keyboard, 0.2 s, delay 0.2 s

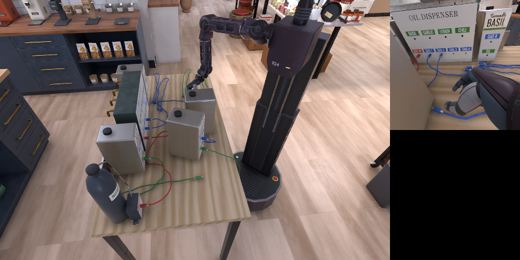R -24 829 1118, 2 74 -67, -98 16 14, 15, tips 13 20 105, 13 59 105, 6 37 62, -8 34 56, -18 32 50. Base. Camera 1830, 0 71 70, 100 0 0

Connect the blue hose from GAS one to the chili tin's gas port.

> d1
